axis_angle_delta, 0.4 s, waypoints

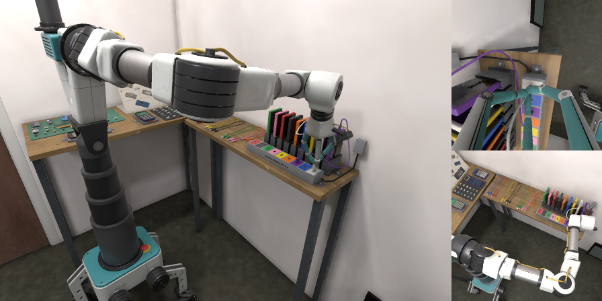R 534 -571 927, 35 12 -93, -82 52 -24, 0, tips 0 -2 198, 7 0 200, -4 5 200. Base. Camera -181 -922 1358, 58 66 -47, 75 -66 0

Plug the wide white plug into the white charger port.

position: -0.2 -0.1 -1.7; rotation: -0.03 0.64 -0.77 0.5; gripper: 3.5; thumb: 0.0 2.0 -0.9; index: -2.9 -1.3 -1.5; middle: 2.7 -1.8 -1.6
base: 0.0 0.0 0.0
